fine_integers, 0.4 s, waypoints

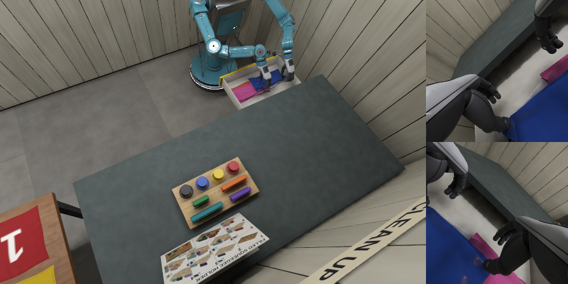R 673 -24 768, 0 1 -100, 100 0 0, 45, tips 15 17 124, 22 77 125, 4 77 125. L 690 148 756, 1 -1 -100, -100 0 -1, 44, tips 15 -17 124, 21 -77 125, 4 -77 126. Base. Camera 1374 -871 2016, -34 24 -91, 48 88 6
67257,-2397,76806,-22169,-22182,-79,4514,1508,1676,12411,2154,7680,12498,410,7701,12517,68969,14831,75605,22225,-22195,135,4448,1475,-1743,12441,2140,-7686,12523,369,-7696,12557,0,0,0

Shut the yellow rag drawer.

64825,-4677,81437,-22395,-22411,-539,4669,1524,1580,12411,2150,7743,12497,375,7758,12513,66595,14951,80335,22300,-22257,277,5208,1472,-1291,12441,2140,-8101,12523,367,-8039,12558,3,0,0
